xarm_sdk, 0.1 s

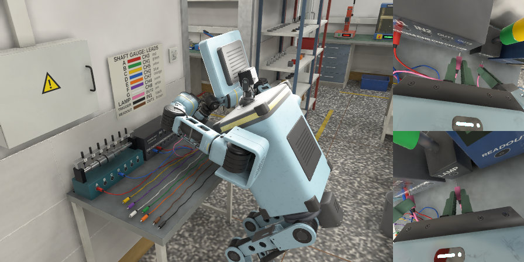R 580 -237 50, 50 36 -79, -2 -91 -42, 12. L 585 -133 109, 50 -12 -86, -1 -99 13, 13. Base. Camera -297 1139 829, 47 -77 -44, -86 -51 -3
right.set_servo_cartesian([579.7, -236.8, 49.5, -151.9, -26.9, -14.5])
right.set_gripper_position(94)
left.set_servo_cartesian([584.9, -133.1, 109.1, 171.1, -29.7, 4.0])
left.set_gripper_position(97)
base.move(0.0, 0.0, 0.0)

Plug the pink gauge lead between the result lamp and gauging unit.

right.set_servo_cartesian([582.4, -236.9, 49.7, -152.0, -26.9, -14.6])
right.set_gripper_position(1)
left.set_servo_cartesian([587.3, -132.8, 109.2, 171.1, -29.8, 3.8])
left.set_gripper_position(1)
